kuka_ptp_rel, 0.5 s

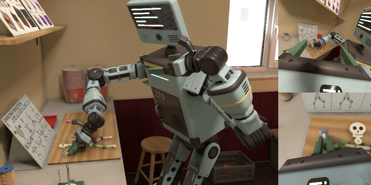R joints 102 28 -121 98 -155 59 106, 583 -152 848, 70 -2 -71, -3 -100 0, 13. L joints 44 69 28 113 -39 78 -9, 333 336 1354, 30 -94 -16, -90 -33 27, 110. Torso joints 471. Base. Camera 867 1187 1528, -44 -86 -27, -89 46 -2

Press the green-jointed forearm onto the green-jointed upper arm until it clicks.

R: PTP_REL {A1 0.92, A2 0.30, A3 0.29, A4 0.65, A5 2.14, A6 -0.18, A7 -1.22}
R: GRIP(11.7)
L: PTP_REL {A1 -0.12, A2 -0.10, A3 0.41, A4 0.12, A5 0.00, A6 0.13, A7 0.19}
